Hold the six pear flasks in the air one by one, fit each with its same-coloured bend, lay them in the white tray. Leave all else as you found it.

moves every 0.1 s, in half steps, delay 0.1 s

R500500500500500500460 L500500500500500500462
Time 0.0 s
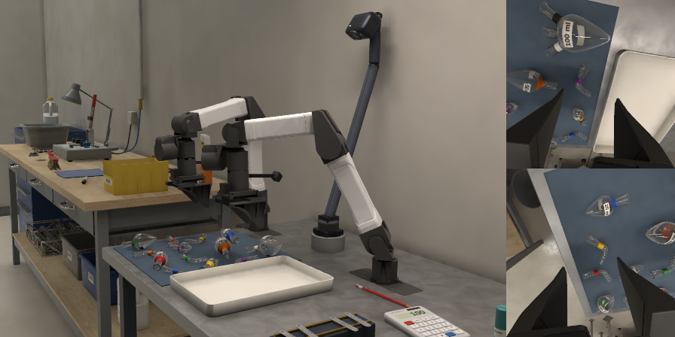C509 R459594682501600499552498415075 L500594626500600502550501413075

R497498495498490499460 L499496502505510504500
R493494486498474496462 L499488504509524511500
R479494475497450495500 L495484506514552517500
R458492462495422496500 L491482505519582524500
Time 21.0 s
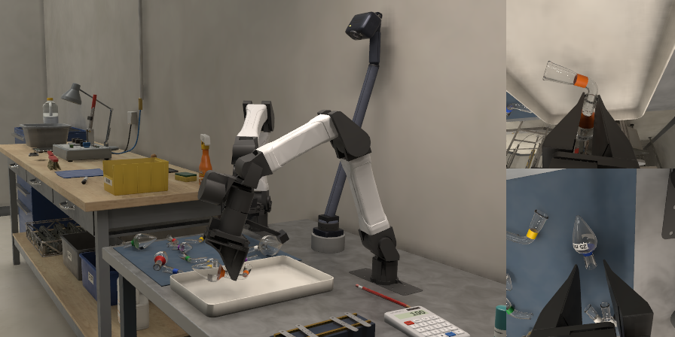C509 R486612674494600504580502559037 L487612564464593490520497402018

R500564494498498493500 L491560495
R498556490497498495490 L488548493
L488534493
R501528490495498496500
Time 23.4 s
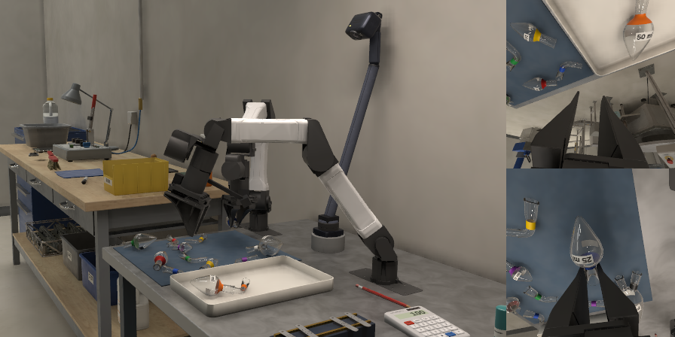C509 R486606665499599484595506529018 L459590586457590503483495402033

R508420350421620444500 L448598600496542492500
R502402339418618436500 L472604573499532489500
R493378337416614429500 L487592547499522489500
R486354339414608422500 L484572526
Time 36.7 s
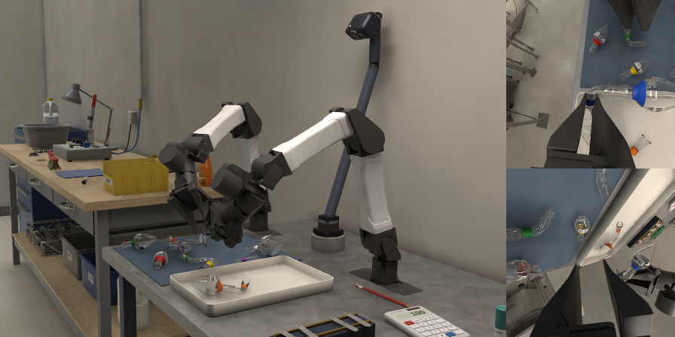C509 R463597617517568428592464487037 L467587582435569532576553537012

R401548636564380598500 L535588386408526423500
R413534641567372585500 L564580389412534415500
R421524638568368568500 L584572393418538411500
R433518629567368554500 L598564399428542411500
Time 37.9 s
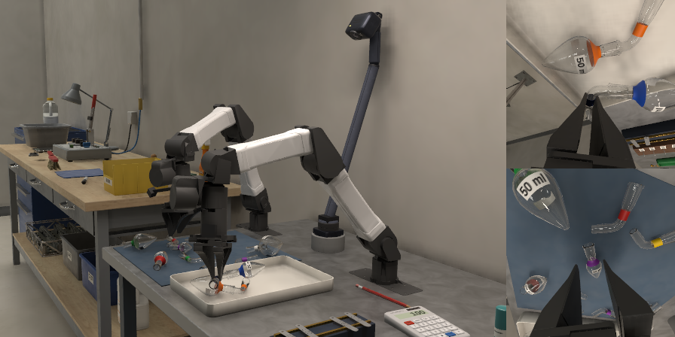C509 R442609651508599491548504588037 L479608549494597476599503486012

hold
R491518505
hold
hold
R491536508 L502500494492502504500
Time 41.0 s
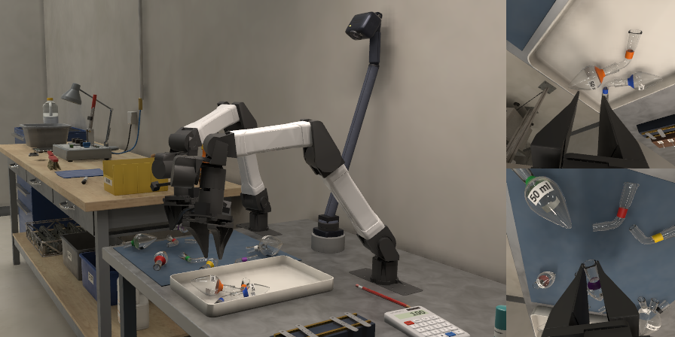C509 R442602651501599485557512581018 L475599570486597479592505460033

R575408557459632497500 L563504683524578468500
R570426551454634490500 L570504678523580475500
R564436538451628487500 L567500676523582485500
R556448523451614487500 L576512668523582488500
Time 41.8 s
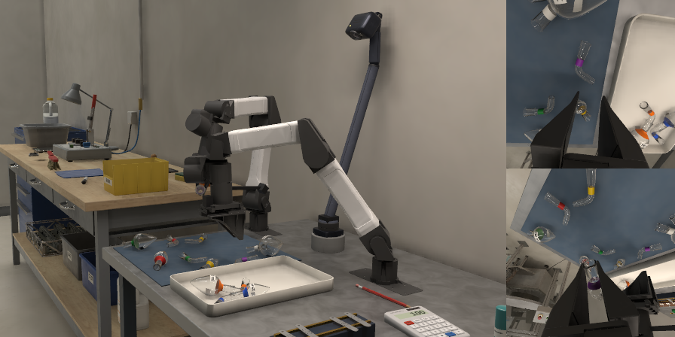C509 R460579662477588459597520488018 L492603623501600504539503408033

L505536538512520507500
R501496498 L494524523
hold
hold
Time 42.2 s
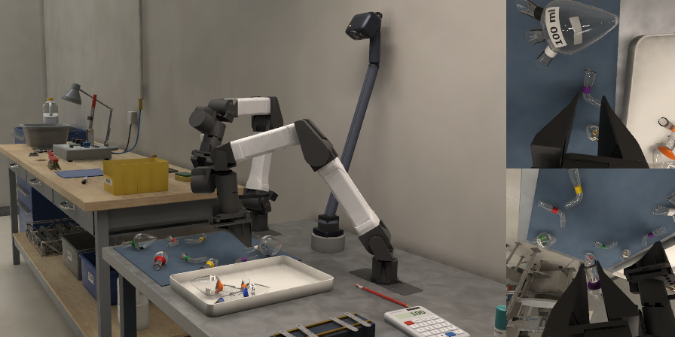C509 R462578662475587457596515476018 L495609627504600507530505405033

hold
hold
hold
hold
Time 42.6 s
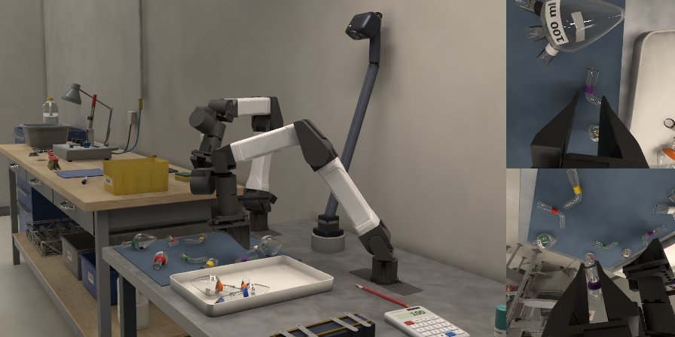C509 R462578662475587457596515474018 L494610628502600507529507405033

L500526503499502502500
L501556498494500500500
L501574498
L500578500493500502500
L493572502
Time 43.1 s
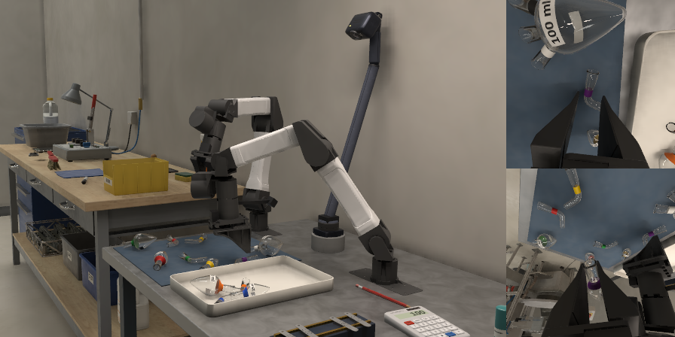C509 R462578662475587457595515474018 L495613628503600507530505405033

L492566504495500503490
L492554504
hold
hold
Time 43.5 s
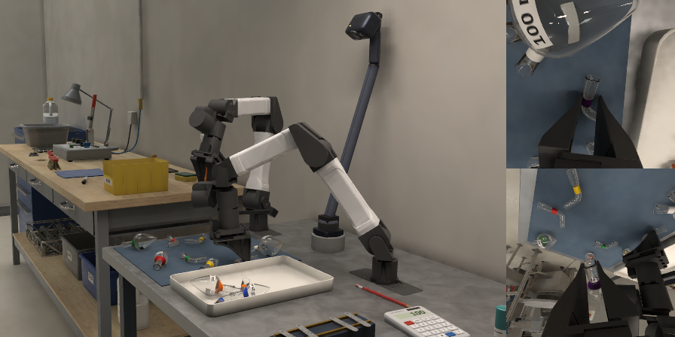C509 R462578662475587457595515474018 L495620627502600505529505405023

hold
hold
L497528503497498500486
hold
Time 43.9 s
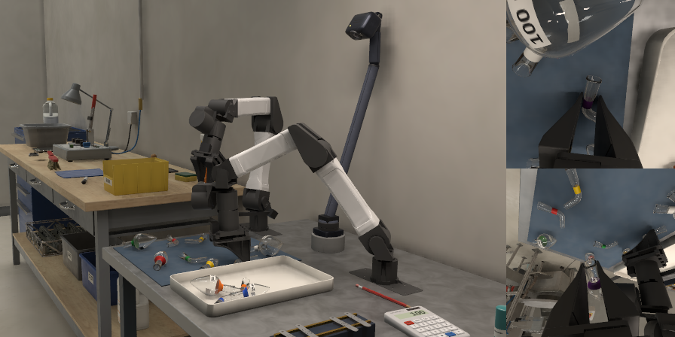C509 R462578662475587457595515474018 L495620627502600505529505405022

hold
hold
hold
L501528498496500499490
hold
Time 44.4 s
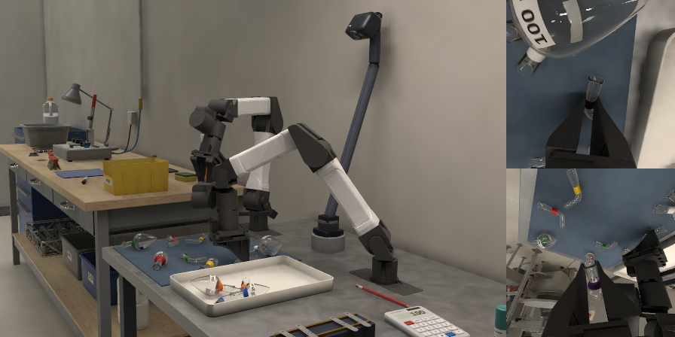C509 R462578662475587457595515474018 L494620628501600506530506405013

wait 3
L498520499
L494482500496500505500
L490442499498500509500
L488412498499502510500
R498494496496504502500 L490392494501506511500
R505494481493502489500 L509386484507518511500
R516492456489500470500 L537390468508534512500
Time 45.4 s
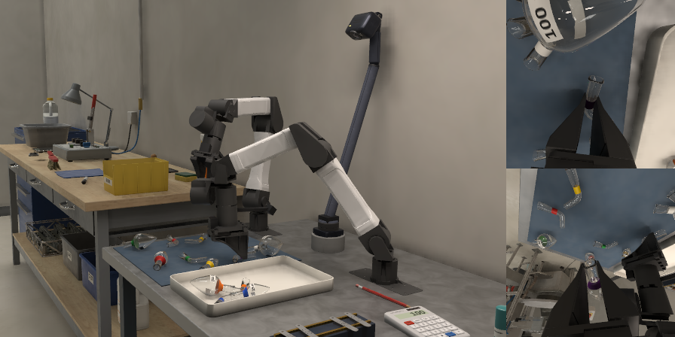C509 R462578662475587457595515474018 L493615628499600506529506405013

R528484417478498442500 L554394457509560523500
R539476373466494416500 L561398446512586539500
R545468337454492399500 L567412433507606550500
R553464312448490388500 L559424430504618561500
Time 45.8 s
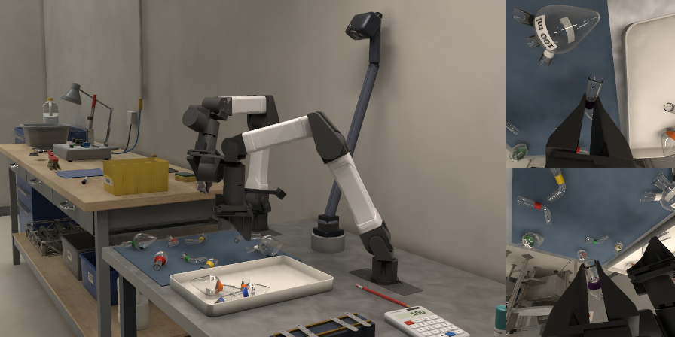C509 R462577654488587452597498474018 L497601624491599510511511401013

R564468303452488386500 L544442435499620567500
R574476306459486390500 L529460444494614566500
R580490314468484398500 L508476450491602560500
R589504322476482404500 L490490453488586552500
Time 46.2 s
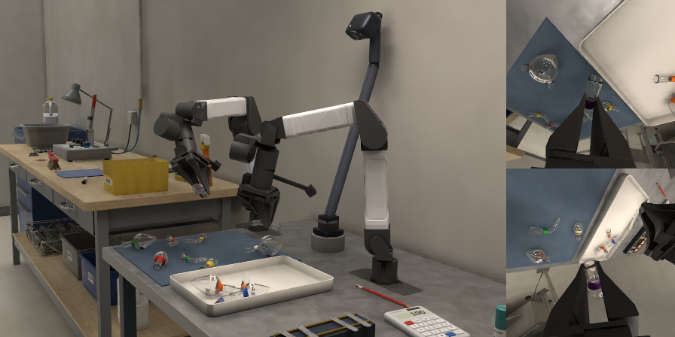C509 R467576628529571436585450482018 L509591614474595519460508409013

R598518337484480411500 L469508459489564538500
R599526354490478413500 L460524467492544525500
R593528377495476422500 L461524478
R584528400498476431500 L471518488499518510500
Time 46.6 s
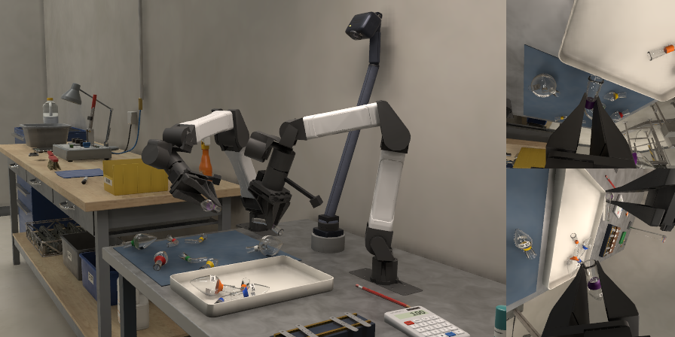C509 R479581604559549436559419492018 L510591607465591524433494426013

R575528432501480443500
R568524463503484456500
R554496485499492473500
R538474498493496489500
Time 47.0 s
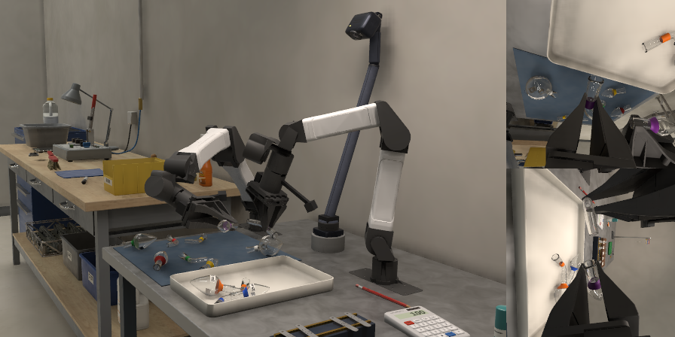C509 R491588592576532443535407495018 L507592605463590525428490431013

R524470502493500496500
hold
hold
hold
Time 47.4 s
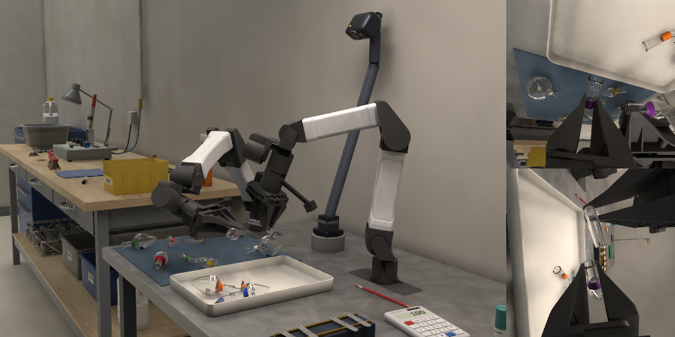C509 R495591593578529445529405492018 L507592605463589525428490431013

hold
hold
hold
R507468504 L477506494502504504500
L465498486502504507500
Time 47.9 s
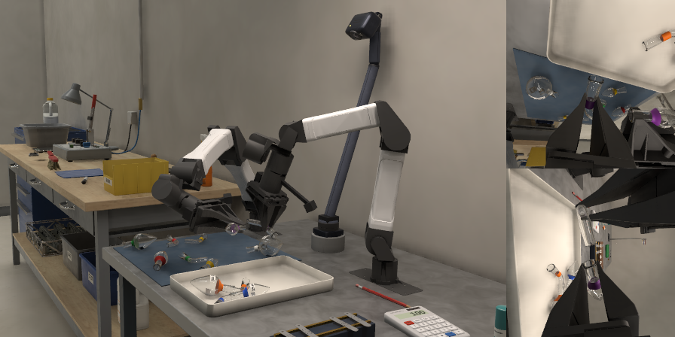C509 R495588592578528443531405495018 L507592605463589525428490432013

L459498481
L457496482504506508500
L461490491
hold
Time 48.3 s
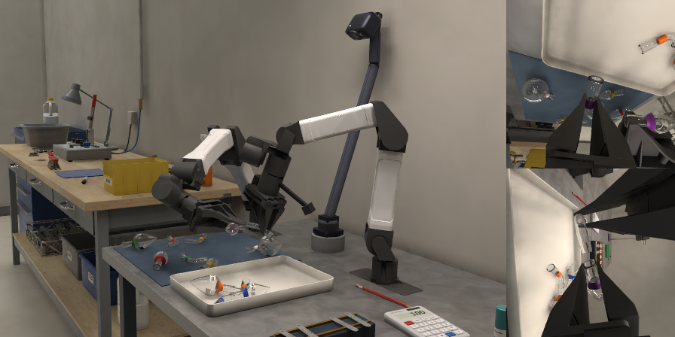C509 R495588592578528443531405495018 L505593603464590525428490432013

hold
hold
hold
hold
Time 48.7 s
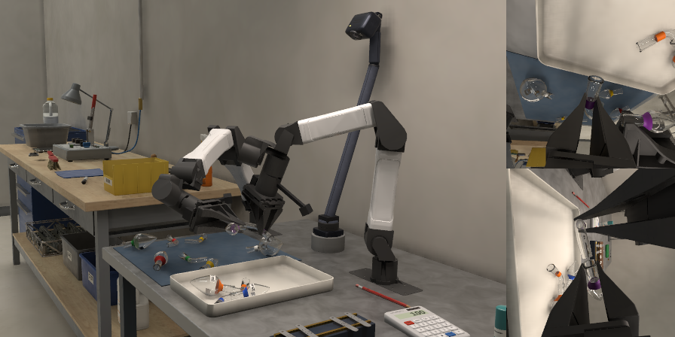C509 R495588592578528443531405495018 L504593602464589526426490433013

hold
L480500493502500507500
L486506486502498504500
L485502477
L489498475502498501500
L502500473
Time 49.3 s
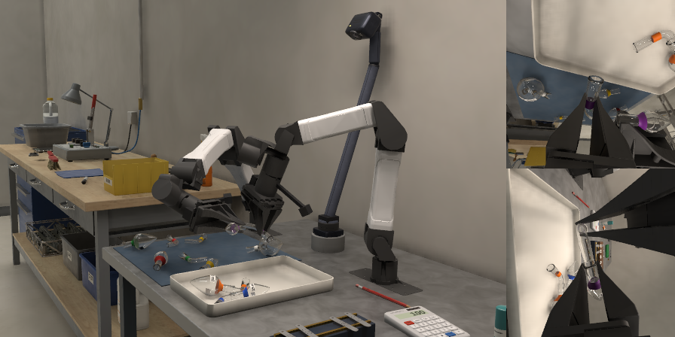C509 R495588592578528443531405495018 L504593600463589526428489432013

L512500473
L506498477503496503500
L497496482503488505500
L484492491509478505500
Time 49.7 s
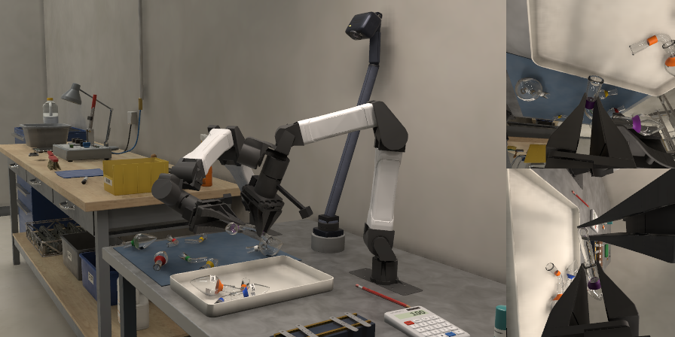C509 R495588592577528443531405496018 L504593598463589527428491431013

L469486506515466504500
L463484516521454500500
L459480523525444498500
L458480525527442496500
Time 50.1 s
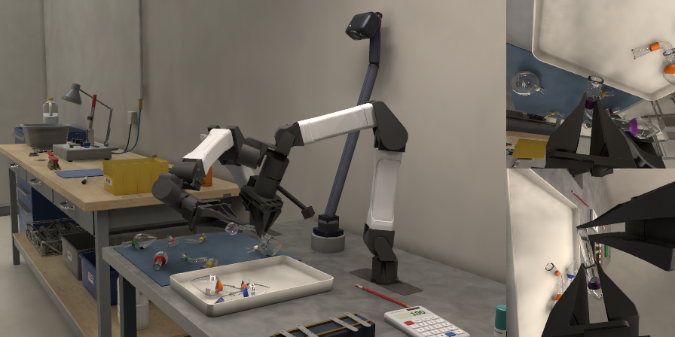C509 R495587592577528443531405496018 L503593599461588528437496423013

L459480523527444499500
L457480511523450501500
L457482501519458503500
L459484497
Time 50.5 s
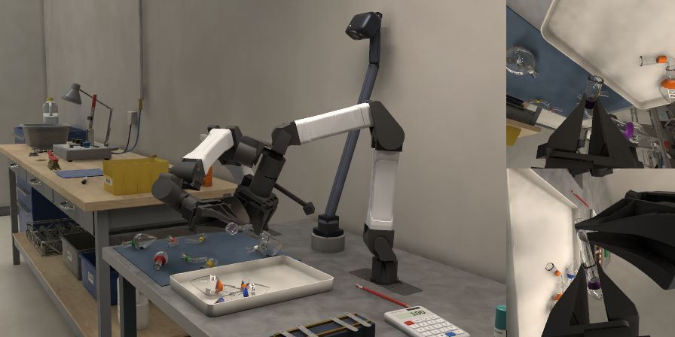C509 R495587592577528443531405496018 L501592601459587528458509410013

hold
L465486495505486509500
hold
hold
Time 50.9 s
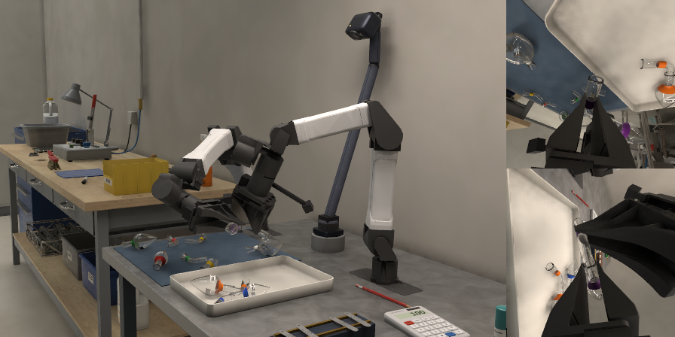C509 R495587592577528443531405495018 L500592601458587527464512407013

hold
L479490490502500504500
R514470509497496497500 L480488480497502503500
R536478525510488485500 L438470443481490523500
R564482546525480467500 L392444399462476549500
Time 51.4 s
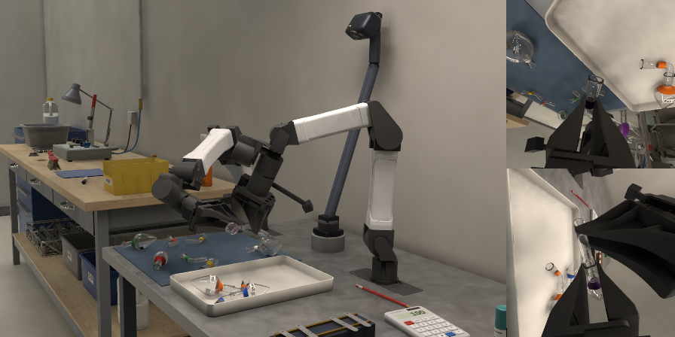C509 R495587592577528443531405496018 L500592601458587527466512407013

R594476568540472450500 L357408354442458572500
R615470584550464437500 L333374316430446590500
R620468587551464436500 L329368309426442595500
R611472583550466437500 L336374318431446591500
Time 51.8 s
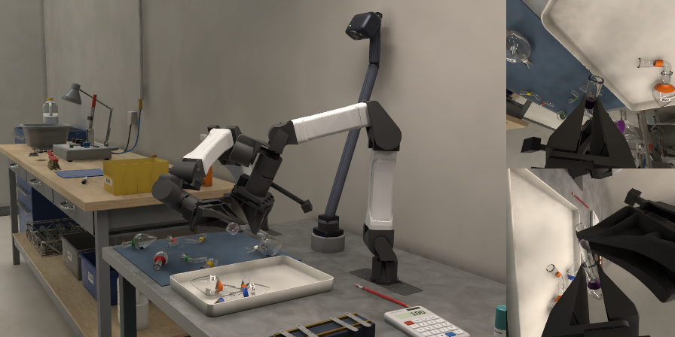C509 R496587592578527444529404495018 L499591598457587524466510406013

R585482564539474454500 L372412366448462568500
R553492542523482472500 L415452421468480544500
R523496522512492489500 L457478464486492522500
R497494503500500500500 L494498500503502503500
R485494493495506506500 L516504518511506493500
R479494488492508509500 L529504524513508487500
R485492490493506505500 L515500513509506492500
R497492495497502500500 L502496501503502500500
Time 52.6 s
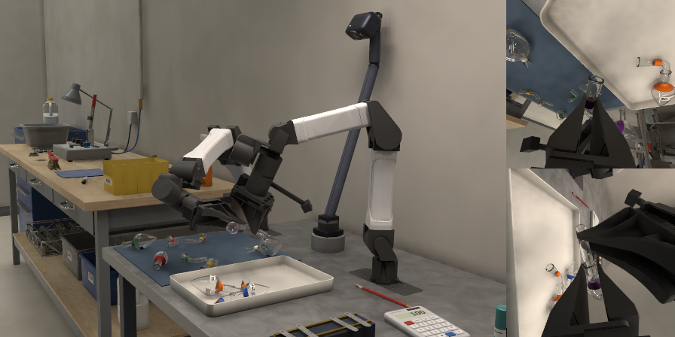C509 R494587592578528443531405496018 L499591599458587526465511407013

R503492497 L497494500
L497494500502500501500
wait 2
R500492497497500500510
R500492497497500500509
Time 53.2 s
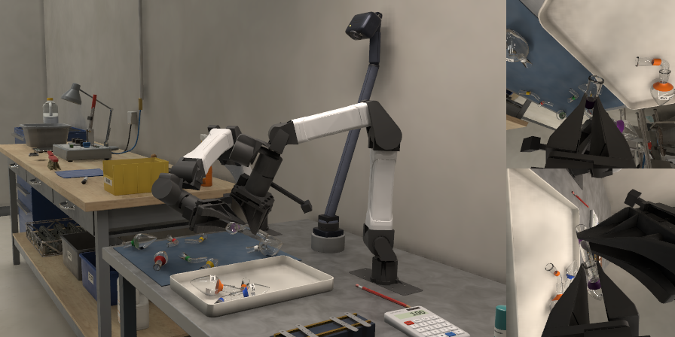C509 R494587592577528443531405496018 L499591599458587526465511407013

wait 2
R496490499497502500500
R479480506495508503500
R462470515492516506500
R448462527491524508500
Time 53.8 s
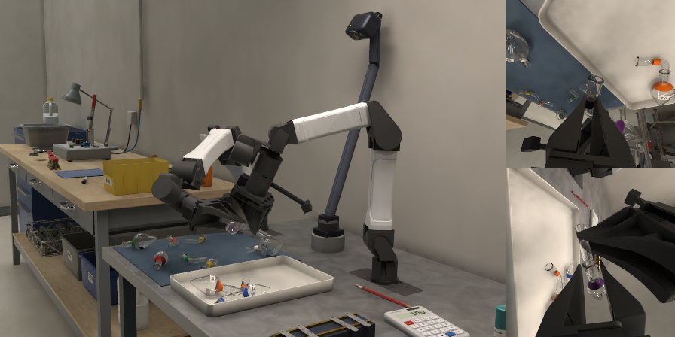C509 R494588592577528443531405496027 L499591599458587526465511407013

R435452534488530508500
R425454531493534512500
R420466521501536511510 L501496496500500500500
R395496504517542517500 L518502481495498496500
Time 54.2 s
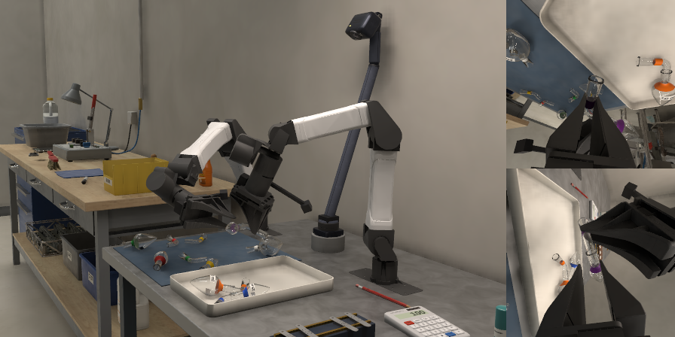C509 R486585598570528434531405492032 L499591599458587526465511407013

R365524493532550521500 L541510464488496490500
R331536505548560527500 L570522441481494479500
R309536522558568530500 L602534419474492468500
R305550555570570525500 L632538405469490459500
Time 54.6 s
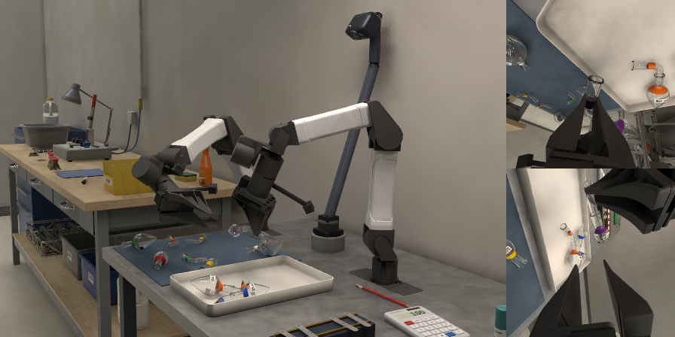C509 R468584597551540424537410477037 L502593596460589523467509406013

R318568593581570518500 L649538398469492453500
R334580620587568515500 L651538407470494452500
R349584642589564512500 L641540422475498453500
R365588658592562509500 L607556444480500462500
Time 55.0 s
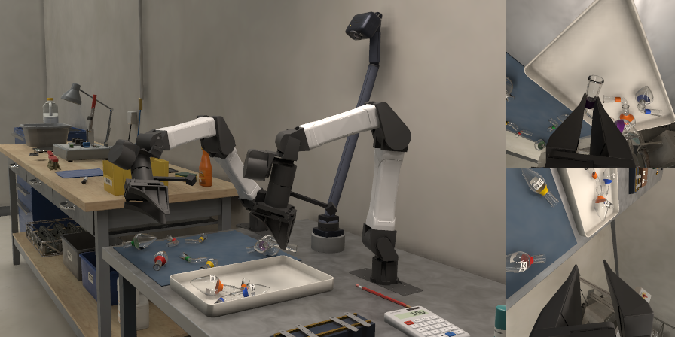C509 R440587606519565426534425443037 L519599583477597510474504404013

R376588667590560508500 L571570463485502472500
R386590679590558505500 L541568477
R400588688588554504500 L516556484
R414580689587550502500 L496540486
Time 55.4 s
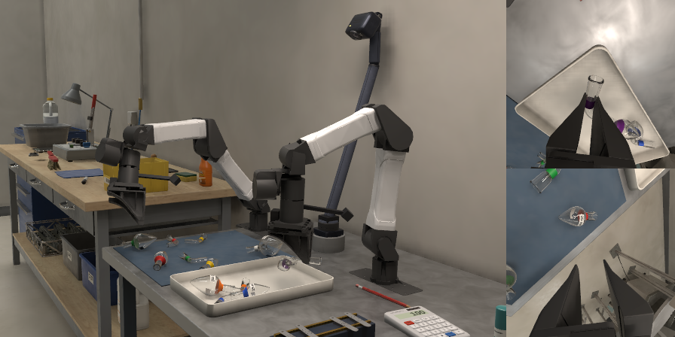C509 R421595626496587451518452414037 L532607579493600505474503403013

R430572686582544501500
R454574667575534495500
R473582642565526492500
R479582597
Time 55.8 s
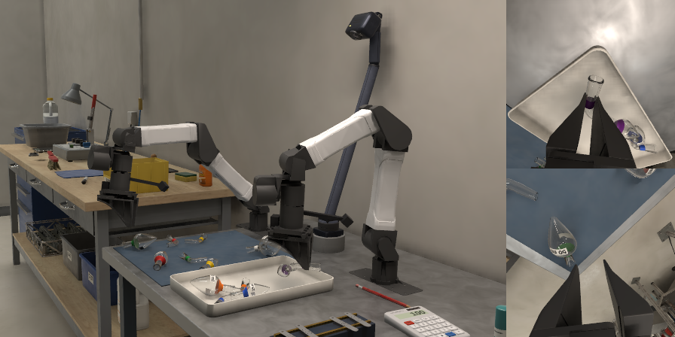C509 R409603650488598484500484401037 L531610579492600504474502403013

R479576556532510496500
R484560528520506498500 L501512490
hold
hold
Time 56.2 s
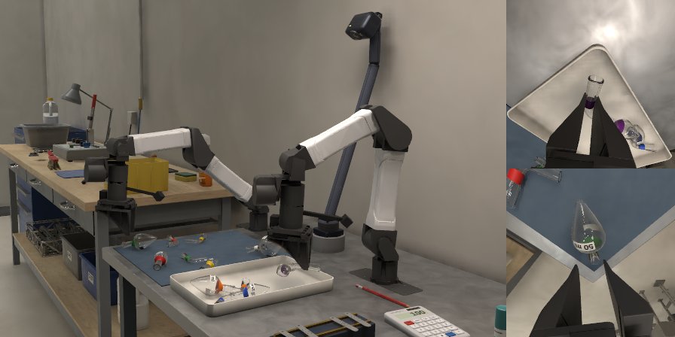C509 R407611658489599498495498400037 L530610579491600504474502403013

R493526505
hold
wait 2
R494516495500502506500 L501522493497498497500
R493510486497500513500 L501534493
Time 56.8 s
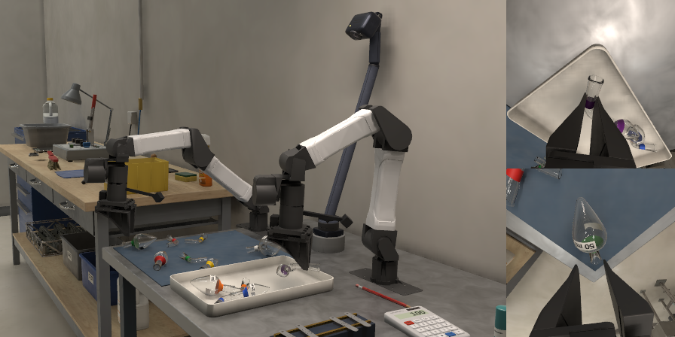C509 R407611658488599499495498400037 L530610579491600504474502403013

R494530485498500512500 L501550496497496497500
R492542485498500512500 L501558496
R486546483498500512500 L498556496
R483552486498500509490 L495548496
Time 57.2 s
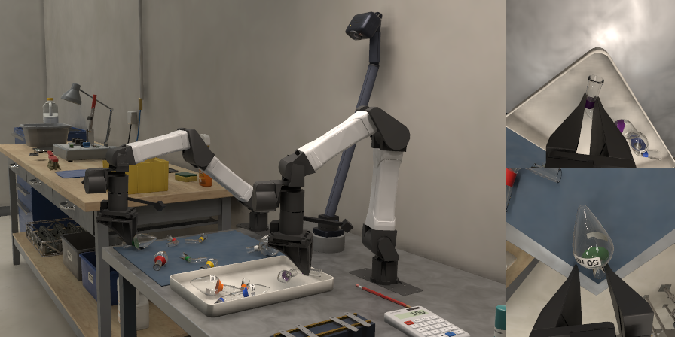C509 R408618658491600501495500400037 L531615579493600504474503403013

R485544490 L491540495
L491534495
L494526495
R488536498503502505487 L497520495496498502510
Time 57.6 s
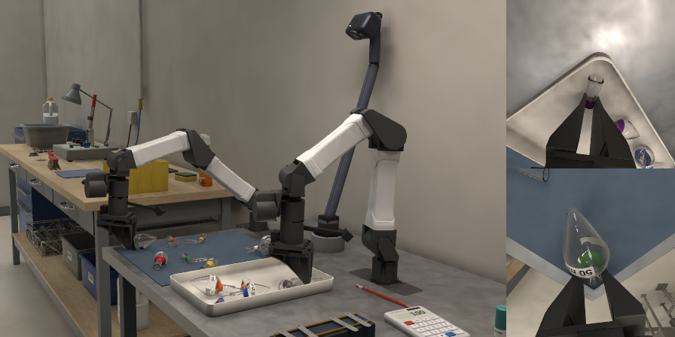C509 R408621657489599499496498400027 L532620579493600504474502403013

hold
R488536498503502503492
hold
L498506496
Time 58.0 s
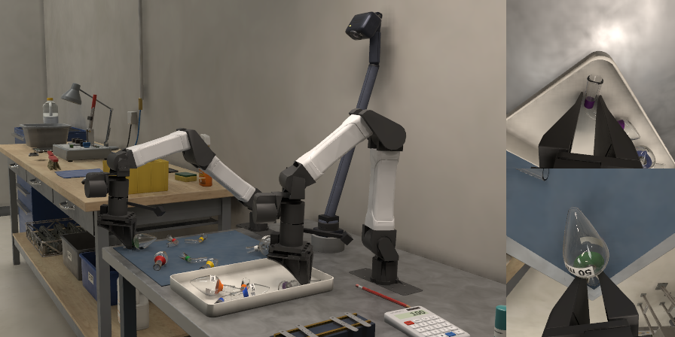C509 R408621657489599499496499400018 L531621579492600504475502403023

R488536498503502503504 L494476492496498502500
R488532498 L489444488496498505500
R491508498 L490416487495500506500
R493476496 L489396491496502507500
R494424495499496510500 L486404504500508503500
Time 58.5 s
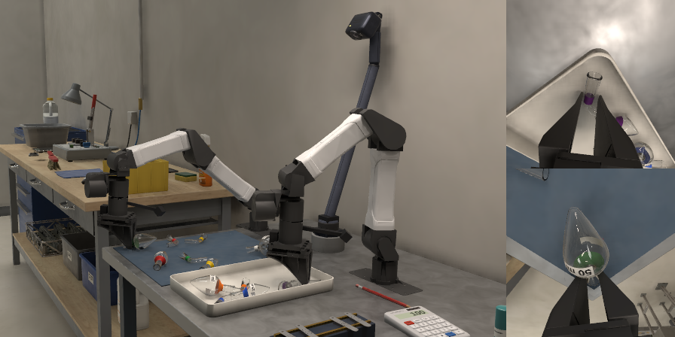C509 R408621657489599499496499400018 L530618578491600504475501403023

R500372494496488515500 L482426516505514497510
R527358496497468513500 L455442525508522494500
R558350496497444513500 L426448532508528496500
R573338494496414523500 L390456544507534501500
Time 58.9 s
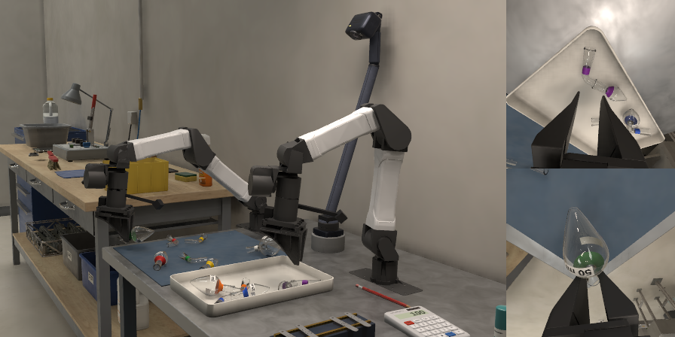C509 R407611655485599497501497400018 L523604579486599504471500404033

R579336493495390535500 L367460553506536505500
R580358502499384536500 L355468564506538508500
R567386507499390536500 L352476571508540509500
R542420506500410531500 L358488582509540508500
